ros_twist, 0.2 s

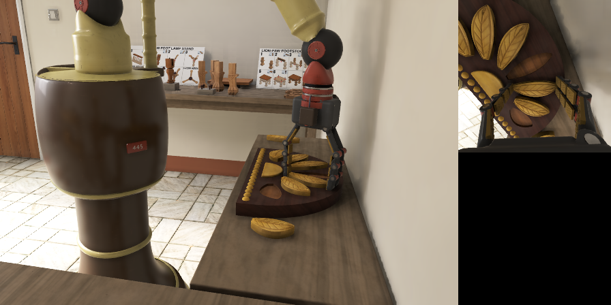R 641 196 803, 0 -1 -100, 98 19 0, 98. Camera 1071 -457 1103, -70 65 -31, 68 74 2

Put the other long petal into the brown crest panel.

twist: {linear: {x: 0.000, y: 0.000, z: 0.000}, angular: {x: 0.00, y: 0.00, z: 0.00}}
gripper: {position: 0.113}
